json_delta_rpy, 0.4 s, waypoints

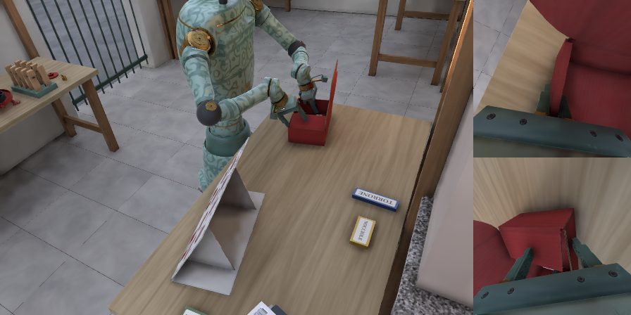R 453 -133 86, 39 31 -87, -88 -16 -45, 76. L 475 70 25, 36 8 -93, 19 -98 -1, 9. Base. Camera 925 -1324 978, -43 64 -64, 87 48 -10

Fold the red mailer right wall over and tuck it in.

{"right": {"position": {"x": 2.0, "y": 11.4, "z": -23.1}, "rotation": {"roll": -18.5, "pitch": 14.7, "yaw": -4.2}, "grip": 0.88}, "left": {"position": {"x": -0.9, "y": -0.7, "z": -15.1}, "rotation": {"roll": 1.3, "pitch": -0.1, "yaw": 0.0}, "grip": 0.00}}
